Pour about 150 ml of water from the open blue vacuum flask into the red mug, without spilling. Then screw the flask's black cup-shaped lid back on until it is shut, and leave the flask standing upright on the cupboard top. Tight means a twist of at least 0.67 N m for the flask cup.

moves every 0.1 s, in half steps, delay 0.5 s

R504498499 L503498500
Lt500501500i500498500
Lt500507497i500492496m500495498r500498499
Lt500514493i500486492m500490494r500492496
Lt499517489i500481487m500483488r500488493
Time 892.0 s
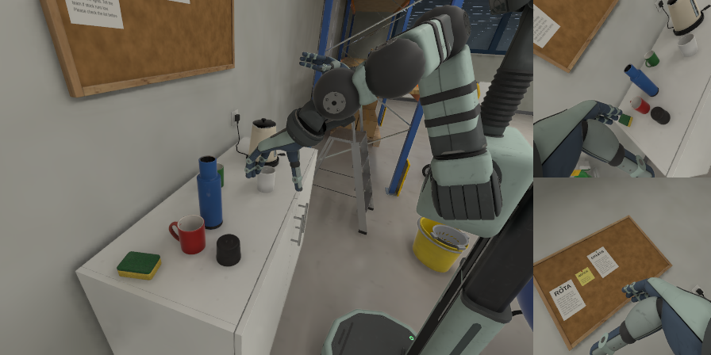C529 R534507450409489460463477590081t513490603i518589604m503590605r489590602e640498482 L508553355499600500583500444081t513510603i518411604m503411605r489410602e576489374

Lt500514488i500485489m500487490r500483488
Lt500508492i500491491m500491493r500487490
Lm500494495
Lt500502498m500496497r500496497
Lt500501499r500498498
Rt500499500i500502500
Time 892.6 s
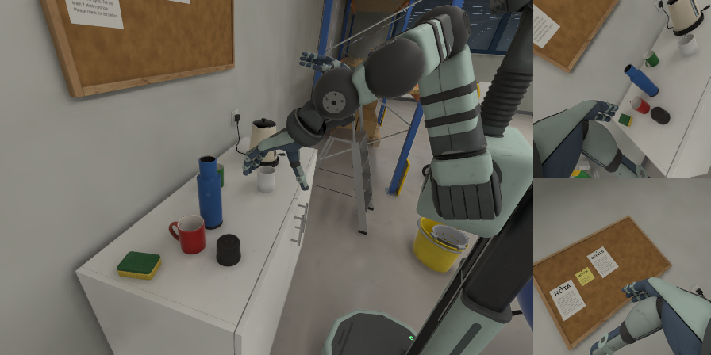C529 R534507450409489460463477590081t513490603i518589604m503590605r489590602e640498482 L508553355500600500583500444081t512525595i518396596m503398597r489401597e576489374

Rt500493497i500508496m500505498r500502499
Rt499486493i500515491m500512493r500508496
Rt500483489i500518487m500516489r500515490
Rt498486489i500515489m500515489r500516489
Rt500492492i500511490m500511492
Rt501496495i500505495r500508494
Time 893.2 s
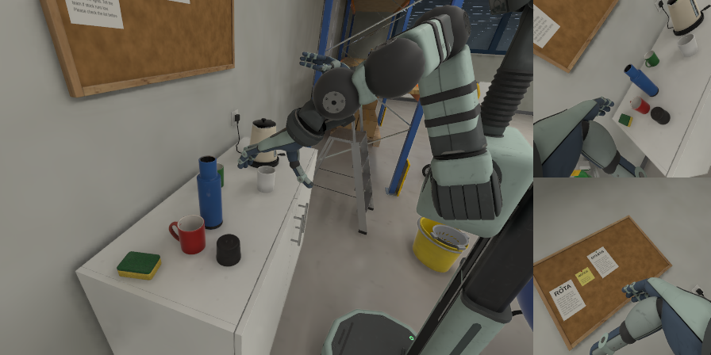C529 R534507450409489460463477590081t512490603i518589604m503590605r489590602e640498482 L508553355499600500583500444081t513531589i518390590m503390591r489389588e576489374

hold
hold
Le504496495
Le512490486
Le518488480
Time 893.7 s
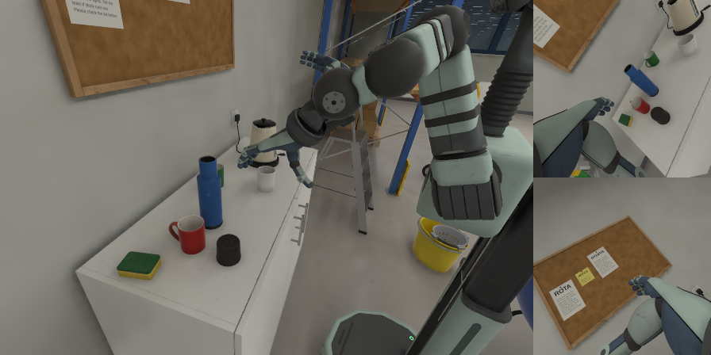C529 R534507450409489460463477590081t511471591i518609592m503608593r489607591e640498482 L508553355499600500583500444081t513531589i518390590m503390591r489389587e576489374

L503500500t500497503i500503503m500503503r500504503
L501502502503498500500t500493506i500507506m500507506r500507506
L499506508507494503500t500490508i500510508m500510508r500510508
L495512513511488502500t500490507i500511508m500511508r500511508
L493518517517484503500t500493505i500506504m500505504r500505504
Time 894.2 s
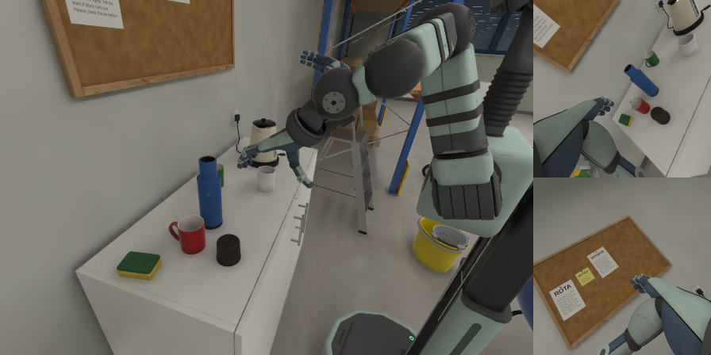C529 R534507451409489460463477590081t513469589i518610589m503611591r489611588e640498482 L508553355500600500583500444081t513531589i518390590m503390591r489389587e577488372

L491522521520482503500t500496503i500504503m500504503r500504503
L489526525522478504500t500500501i500504502m500502501
L488530528525476504500t500490503i500512504m500508502e482510513
L486530529526476506500t500504497i500501500m500501500
L485530530526474506500t500501499i500497499
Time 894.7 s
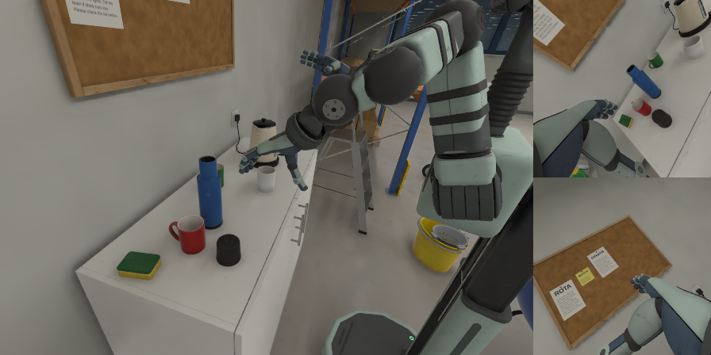C529 R534507450409489460463477590081t513469589i518610589m503611591r489611588e640498482 L507555357499600505586504448081t513522596i518400598m503399599r489399595e578487371

L488532531526474506500t500496501i500499500m500500501
L489532530526476506500t501480505i500510503m500506501
L486532529528476505500t500501500i500498499m500499500
L486530529527476503500
L488530531525474504500
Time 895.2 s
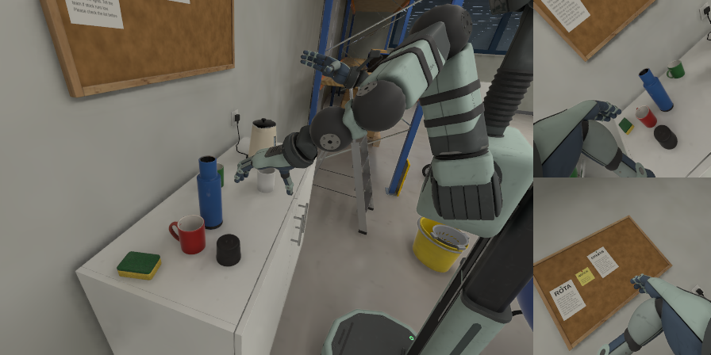C529 R534507450409489460463477590081t513469589i518610589m503611591r489611588e640498482 L503562365492596526594516469081t513514601i518410602m503406602r489403598e575489373

L488532531526474506500e477522523
L488532531526476506500
L488532531526476506500
L488532531526474506500e490536551
L488532531525474504500e500530549
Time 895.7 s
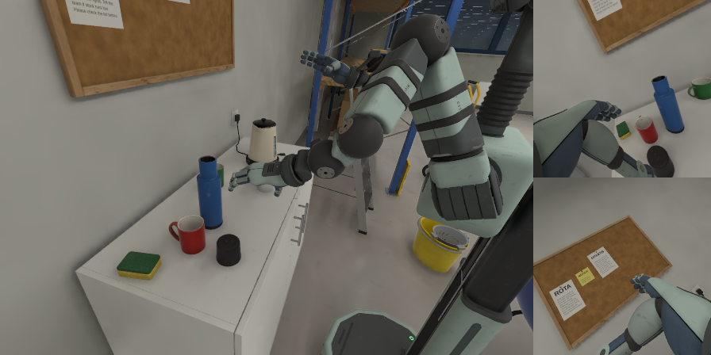C529 R534507450409489460463477590081t513469589i518610589m503611591r489611588e640498482 L498571374479586546597524498081t513513601i518406601m503405602r489403598e569493376

L488528531525476504500e508528546
L490526527523478505500e511528546
L490526524522480504500e510534549
L490524524521480502500e506540547
L490524524521480502500e495542538
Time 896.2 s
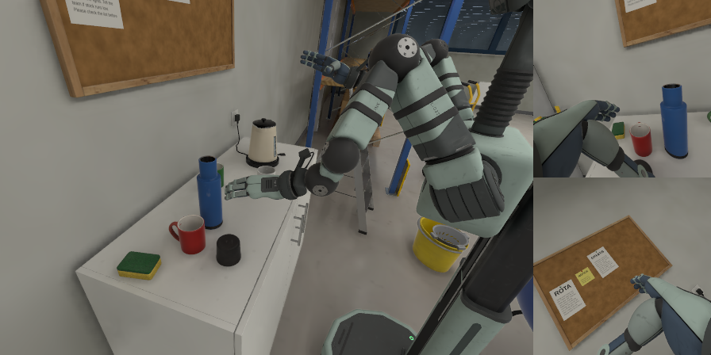C529 R534507450409489460463477590081t513469589i518610589m503611591r489611588e640498482 L493580383463571559593525528081t513517600i518404600m503404602r489403598e564500385

L487524524522478504500e479546525
L486526525523474505500e463548509
L484530529526474506500e454550501
L483530532527474508500e457552501
L482532530523476505500e458552496
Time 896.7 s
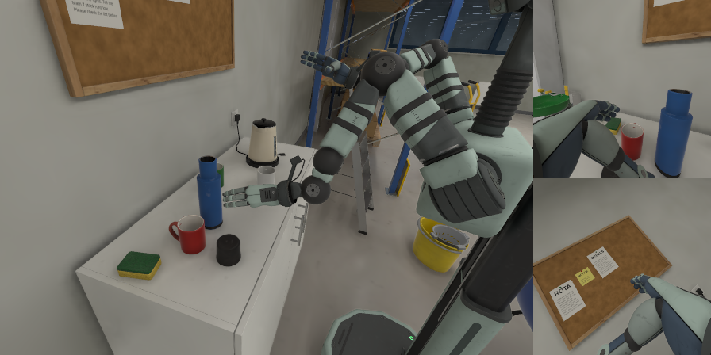C529 R534507451409489460463477590081t513469589i518610589m503611591r489611588e640498482 L489588392449557564584519550081t513517600i518404600m503404602r489403598e566509397

L479534529521480505500e460550492
L474534529515484504500e469554498
L469538529510488503500
L470534526506494501500
L476530522503498500500
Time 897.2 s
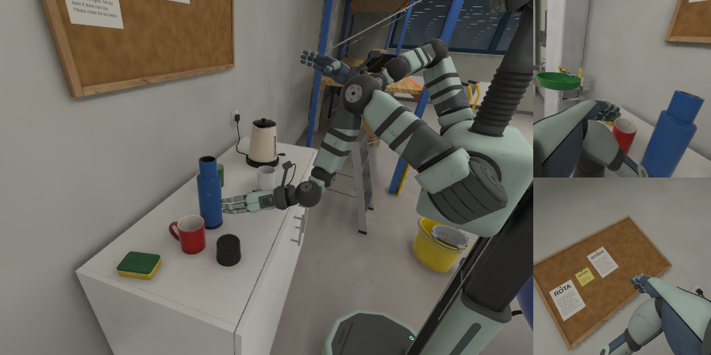C529 R534507451409489460463477590081t513469589i518610589m503611591r489611588e640498482 L485596401433539563570508571081t513517600i518404600m503404602r489403598e557521400

L483520514
L489512508
L495506503
L500502500
hold
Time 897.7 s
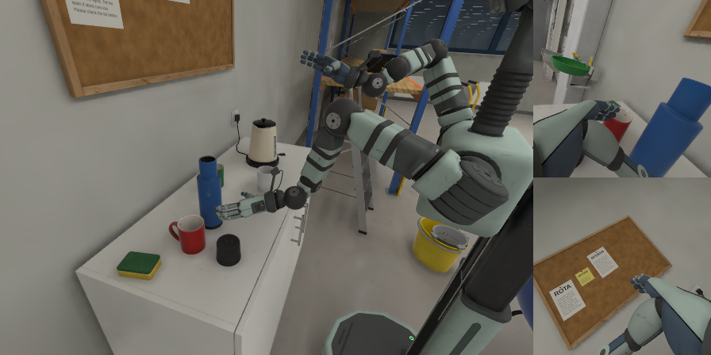C529 R534507451409489460463477590081t513469589i518610589m503611591r489611588e641498482 L476606409424530557560500580081t513517600i518404600m503404602r489403598e550535400

hold
hold
hold
L503496498
hold
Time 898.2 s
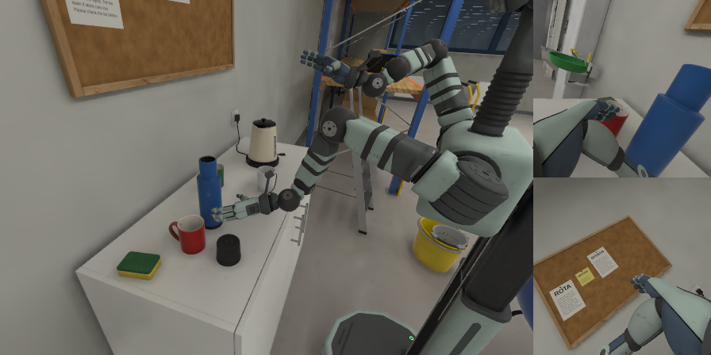C529 R534507451409489460463477590081t513469589i518610589m503611591r489611588e641498482 L473609412424530558560500580081t513517600i518404600m503404602r489403598e549539401

L503498498
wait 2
L497500502t500497501i500502501m500502501r500503501
L489500508m500501500r500505502
L474502516t500488504i500506503m500504501r500504502
L463504521t500501500i500501501m500501501r500500501
L459502525t500499501i500502501m500501501r500501501
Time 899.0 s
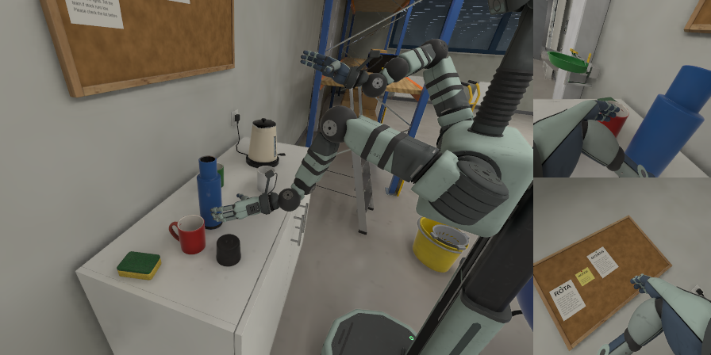C529 R534507451409489460463477590081t513469589i518610589m503611591r489611588e641498482 L473609412424529558560500580081t513517600i518404600m503404602r489403598e549538401

L458502527t500487502i500509502m500505501
L461504525t500501500i500501501m500501501
L466502524t500495501i500503501m500502500
L471500521t500507498i500497499m500499500
L474502519i500498499
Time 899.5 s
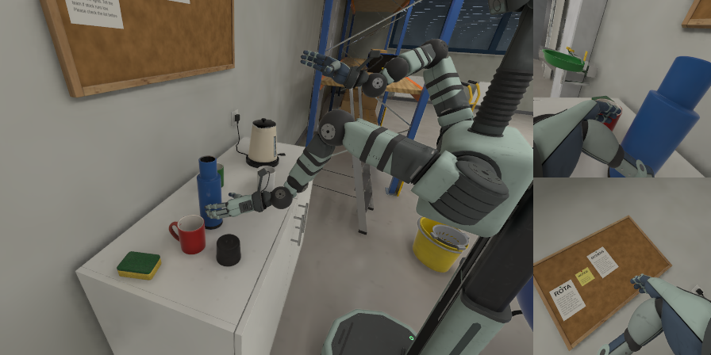C529 R534507451409489460463477590081t513469589i518610589m503611591r489611588e640498482 L465610417424529558560500580081t513513602i518407602m503406603r489406600e547542400

L482500513t500505498
L490500507t501503499
Lt501502500
hold
L502498499
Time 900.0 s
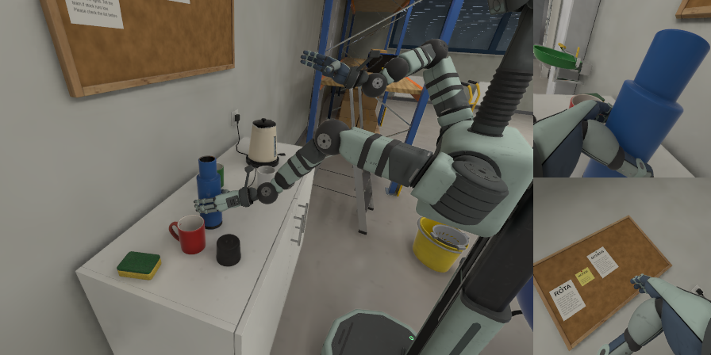C529 R534507451409489460463477590081t513469589i518610589m503611591r489611588e641498482 L456611423424530558560500580081t512510603i518411604m503409604r490407601e546547400

Lt500499500
Lt500498501i500501501m500500501r500502501
Lt500498501i500504502m500504502r500505501
Li500505502r500505501
Li500506502m500505501r500504500
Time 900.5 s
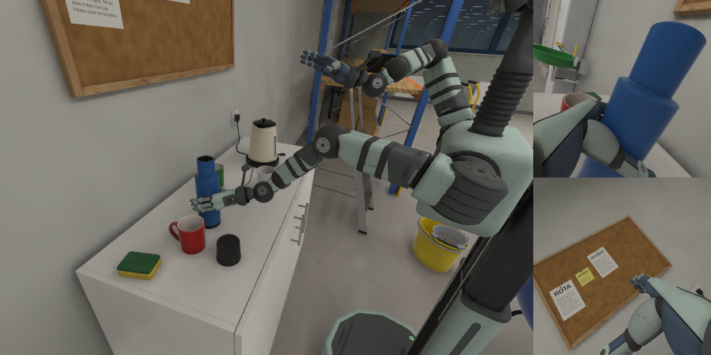C529 R534507451409489460463477590081t513469589i518610589m503611591r489611588e641498482 L454611425424530558560500580081t513515601i518408603m503408604r490407601e546549400

Li500499500m500505500r500506500
hold
Lm500505500r500506500
Lm500505500r500506500
Lm500505500r500506500
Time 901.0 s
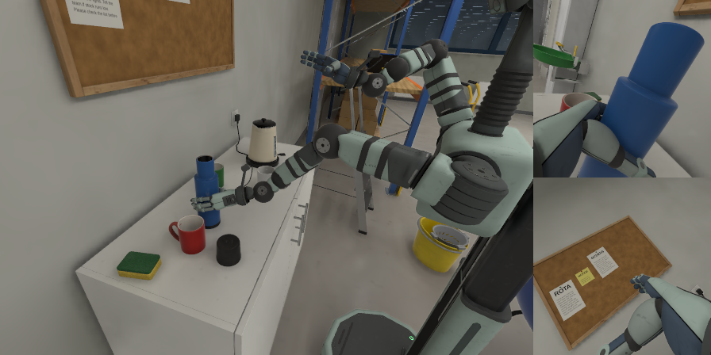C529 R534507451409489460463477590081t513469589i518610589m503611591r489611588e641498482 L454611425424530558560500580081t513514602i518412605m503411605r490412602e546550400

Lm500505500r500506500
Lm500505500r500501500
Lm500505500
Lt500495502m499500500
Lt500479505i500509503m500504500
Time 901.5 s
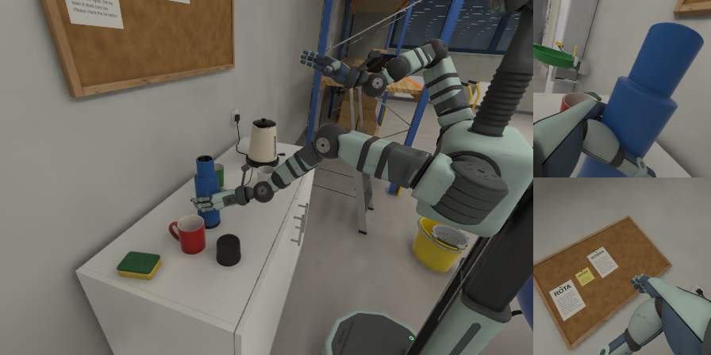C529 R534507451409489460463477590081t513469589i518610589m503611591r489611588e641498482 L454611425424530558560500580081t513514602i518411604m503419605r490421602e546550400

Lt501461504i499520504m500509499r500502501
Lt502450499i499527503m501516498r500507501
Lt501455499m500517498r500511500
Li500522502m500518497
Lt501459497i500519502r501511500
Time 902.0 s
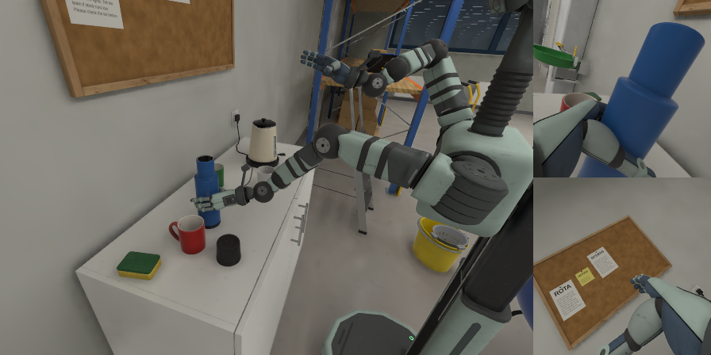C529 R534507451409489460463477590081t513469589i518610589m503611591r489611588e641498482 L454611425424530558560500580081t513513602i518411604m503422605r490421602e546550400

Lm500518497
hold
hold
L500494497
L500486497t500461498
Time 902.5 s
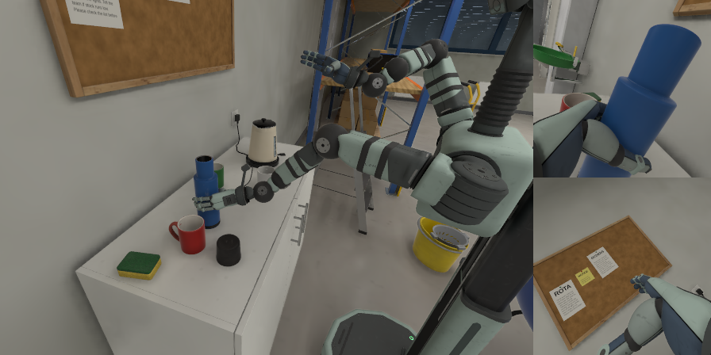C529 R534507451409489460463477590081t513469589i518610589m503611591r489611588e641498482 L454611425424529558560500580070t513502605i517419606m503422605r489421602e546550400

L502472499
L502454499
R504502495502500499500 L503436500
R500510493502500496500 L504424499e511450502
R493522490500498490500 L505418497
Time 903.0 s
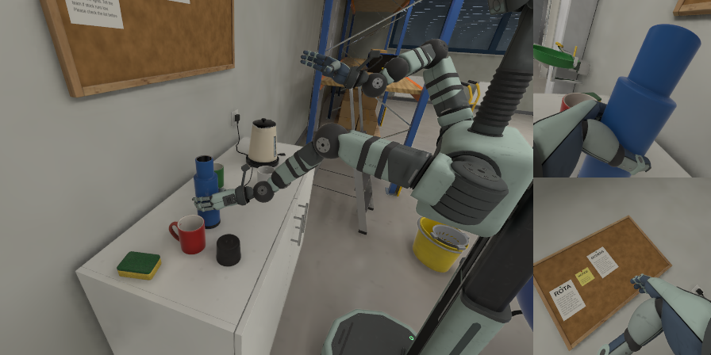C529 R534507451409489460463477590081t513469589i518610589m503611591r489611588e641498482 L454611425424530558560500580069t514501605i517418606m503422605r490421602e546549400

R485532489501496484500 L504420495497500500500
R476548483502496479500 L501428487494500499500
R468560479504496475500 L500438476489502498500
R461566476505494472500 L499448461483504497500
R460570475504494468500 L501456450479504498500
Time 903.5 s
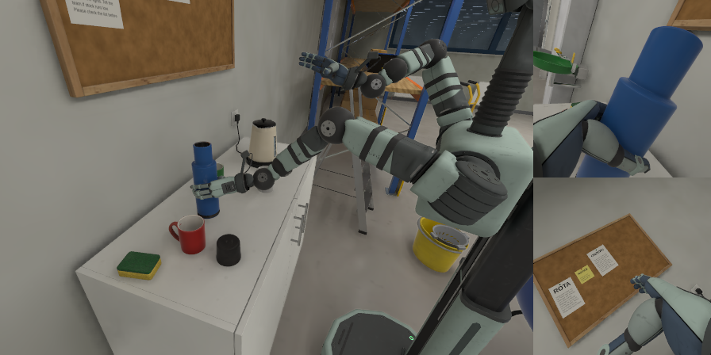C529 R533509450409491459462477590081t513469589i518610589m503611591r489611588e640498482 L454597425424529558560500580069t512502605i517418606m503422605r489421602e548539399

R460572475504494468500 L502466440473506497500
R460572475504494468500 L500472434468506496500
R461568476505494469500 L499476430467506494500
R466562480503494473500 L500480431467506494500e507478485
R474550484502496479500 L500486431465506495500
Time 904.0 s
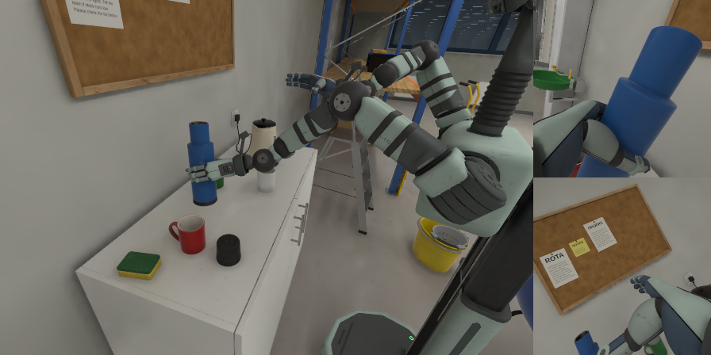C529 R523525445412513455453485587081t513469589i518610589m503611591r489611588e632499479 L453581418425537555562507578069t512502605i517418606m503422605r489421602e551523395

R482538488503496483500 L501494436465506495500
R488524494502498489500 L502504437468506496500
R495514496501498494500 L502516440468506496500
R502504499500500497500 L503532442467506494500
L502540444467506494500t500462498m501518498r500511501
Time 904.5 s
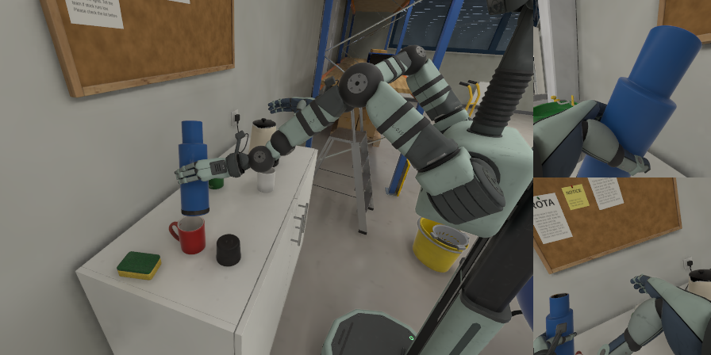C529 R512546439422539451446497584081t513469589i518610589m503611591r489611588e620503473 L452577399430555546566527570069t512502605i517418606m503422605r489421602e553513389

L503544446468506496500
L503546446466506497500
L503550446466506497500
L502548447468504496500
L501544450469504495500
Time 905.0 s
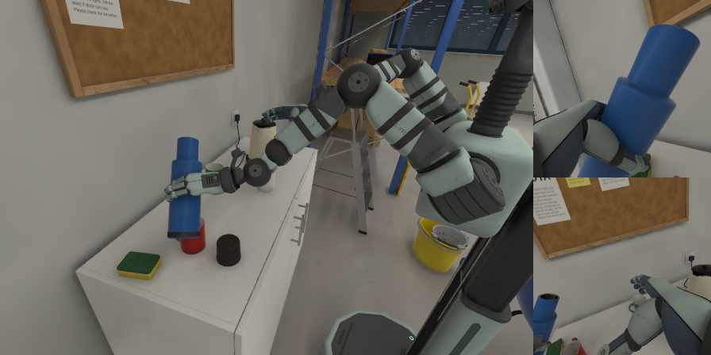C529 R509551437426545450444500583081t513469589i518610589m503611591r489611588e615505470 L451584382435570530572543554069t513502605i517419606m503422605r489421602e551513386

L502538454470504496500t498462498i501518502e478550503
L504532460476504497500e482548506
L505524472480504497500e486536500
L506512481486502498500e490522497
L505504489e493516497
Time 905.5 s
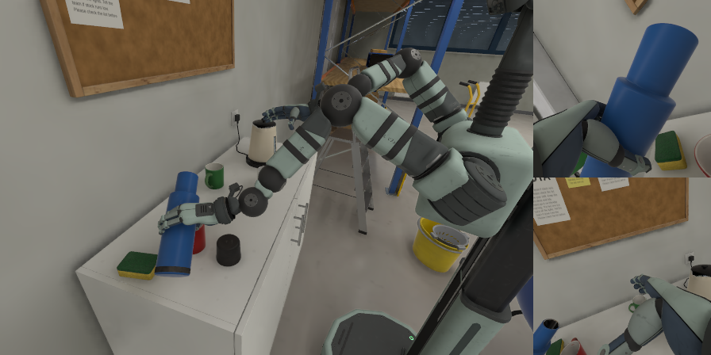C529 R509551437426545450444500583081t513469589i518610589m503611591r489611588e615505470 L450599366439579510576554535069t514502605i516419606m503423606r489422603e544523386

L504498495496500501500t497462499
L504494499497500500500
hold
hold
L506492501t496461499i502517502
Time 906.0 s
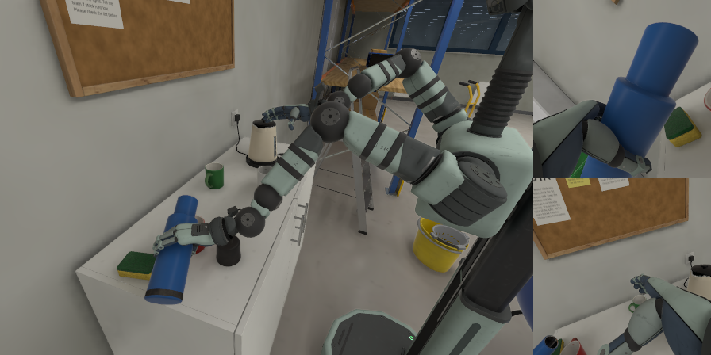C529 R509551437426545450444500583081t513469589i518610589m503611591r489611588e615505470 L450607357441581498579558523069t514503605i517419606m503423606r489423603e540533387

hold
R508496501 L507490503
R510496500 L508490504
hold
hold
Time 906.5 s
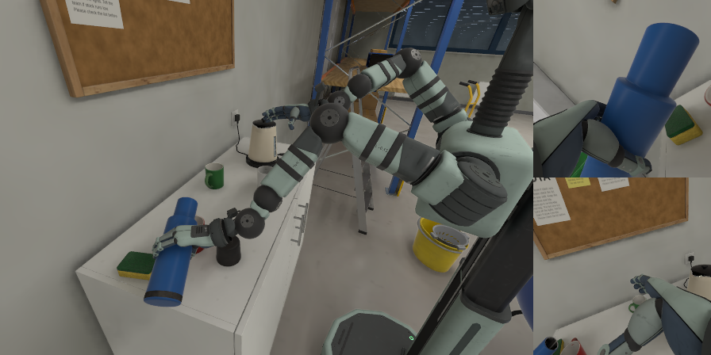C529 R509551437426545450444500583081t513469589i518610589m503611591r489611588e615505470 L450608357442581497579558522070t513503605i517419606m503423606r489423603e540534387

hold
L504496499497500500500
L503498500494500499500
L501500502491498501500
L502502503488498501500t499461499i500517502r501509500
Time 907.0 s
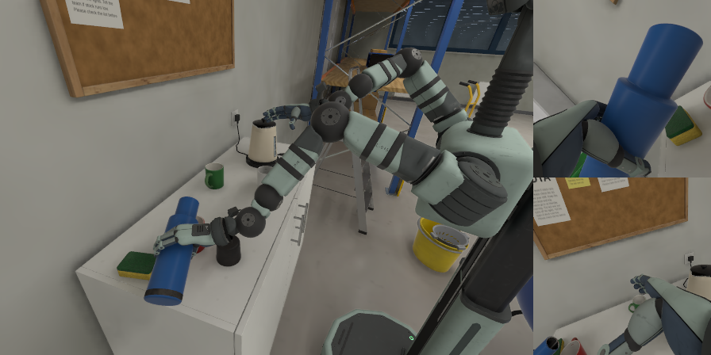C529 R509551437426545450444500583081t513469589i518610589m503611591r489611588e616505471 L450607357441581497579558522070t512504604i518419606m504423606r489422603e540533387

L502504503487498499500
L504502502487498499500
L504500502488500501500
R506498501 L505498504488500501500
L505496504490500500500
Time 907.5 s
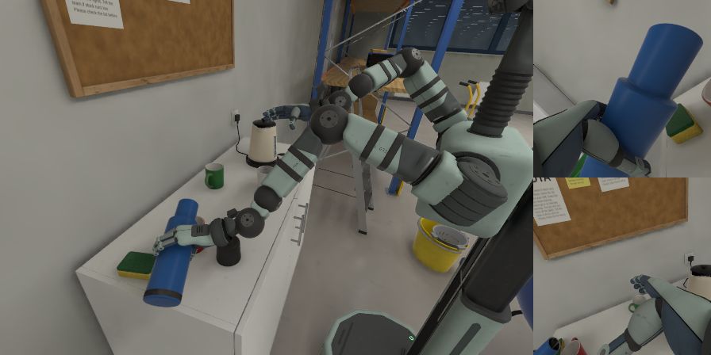C529 R509551437426545450444500583081t513469589i518610589m503611591r489611588e616505471 L450608357441581493578559520070t512504604i518419606m504423606r489422603e540535388

L504494502493500500500
L506494501493500500500t500462499m500517498r500509500
L506492501493500500500
L504492499493500500500
L504492499493500500500
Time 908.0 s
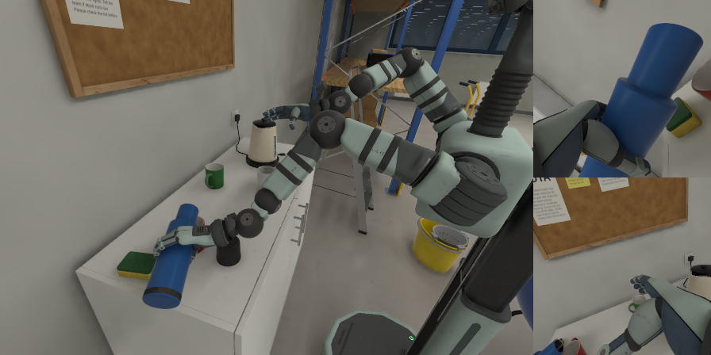C529 R509551437426545450444500583081t513469589i518610589m503611591r489611588e616505471 L449610358442580484578560515071t512504604i518419606m504423606r490422603e540538390

L506492501494500499500
L504492502494500499500
L504492502496500501500
L506492501496500501500
hold
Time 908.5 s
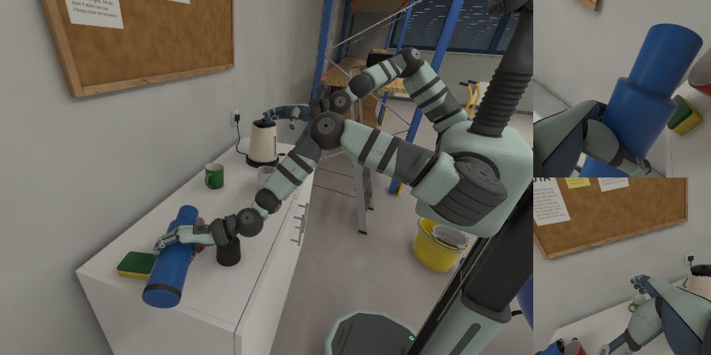C529 R509551437426545450444500583081t513469589i518610589m503611591r489611588e616505471 L449610358442579479578561511070t513504604i518419606m504423606r490422603e541540391

hold
L506494501
hold
hold
hold
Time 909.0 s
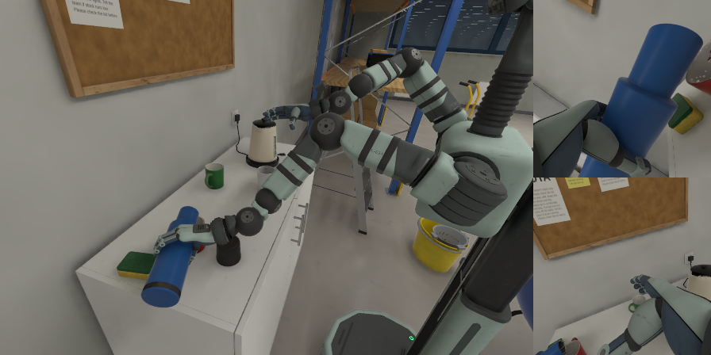C529 R509551437426545450444500583081t513469589i518610589m503611591r489611588e616505471 L449610358442578476579561509070t513504604i518419606m504423606r490422603e541540392

hold
L506490501497500500500
L504488502496500501500
hold
hold
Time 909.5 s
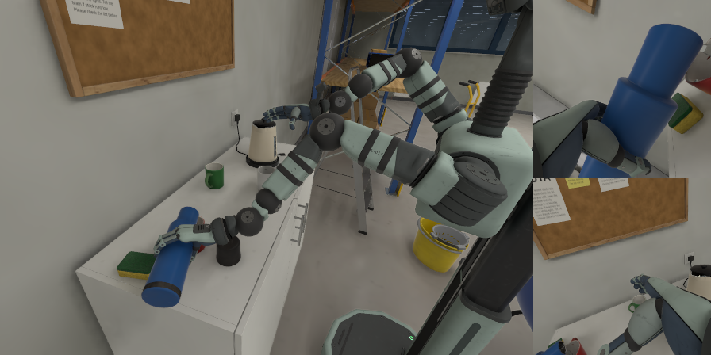C529 R509551437426545450444500583081t513469589i518610589m503611591r489611588e616505471 L449610358442578476579561509070t513504604i518419606m504423606r490422603e541541392

Lt501462499r500510500
hold
hold
hold
L506490501497500500500
